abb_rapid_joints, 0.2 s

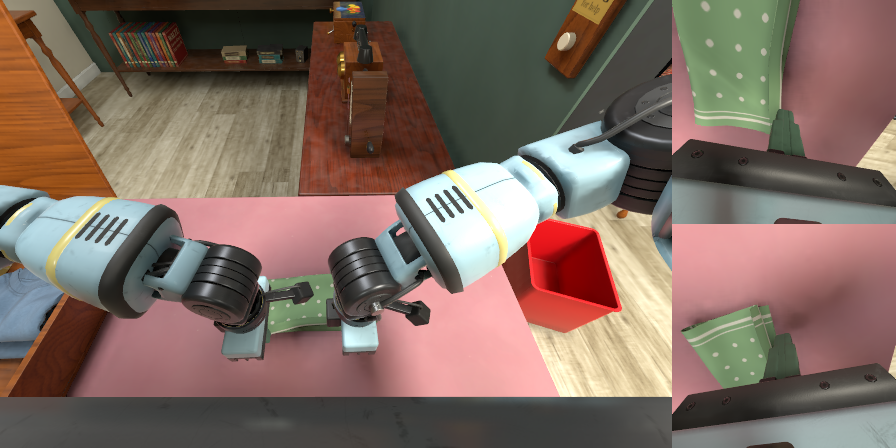R joints 121 13 -119 120 -100 63 16, 333 -30 34, -1 1 -100, -100 -4 1, 0. L joints 112 35 -114 131 70 -72 12, 327 128 32, 0 -1 -100, -100 -4 0, 0. Torso joints 416. Base. Head 0 52. Camera 184 0 536, 62 0 -79, 0 -100 0
T_ROB_R: MoveAbsJ [120.8,12.8,-118.8,119.8,-99.6,63.0,15.7], vmax, fine, tool0;
T_ROB_R: g_MoveTo 0.0;
T_ROB_L: MoveAbsJ [112.5,35.1,-113.8,131.4,70.3,-72.4,12.1], vmax, fine, tool0;
T_ROB_L: g_MoveTo 0.0;
Set_torso [416.0];
Set_base [0.0,0.0,0.0];
Set_head [0.0,52.0];

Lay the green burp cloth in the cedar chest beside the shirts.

T_ROB_R: MoveAbsJ [121.8,14.5,-118.5,121.0,-98.8,63.4,14.7], vmax, fine, tool0;
T_ROB_R: g_MoveTo 39.1;
T_ROB_L: MoveAbsJ [113.5,36.7,-113.4,132.2,71.5,-72.7,11.0], vmax, fine, tool0;
T_ROB_L: g_MoveTo 40.0;
Set_base [-0.1,0.1,0.0];
